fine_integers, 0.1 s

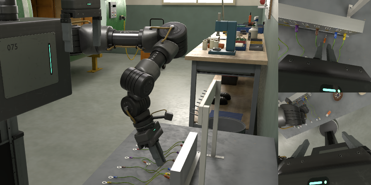R 316 21 454, 0 0 -100, 0 -100 0, 110. L 477 188 62, 42 6 -91, 10 -100 -2, 14. Camera 862 -665 574, -46 84 -28, 88 48 0
31586,2111,45420,-31415,-4,13,11000,47743,18831,6245,-30266,-1420,-6654,1440

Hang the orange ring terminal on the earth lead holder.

31586,2135,45424,-31418,-3,7,11000,45633,19906,7689,-30785,-44,-4545,1440
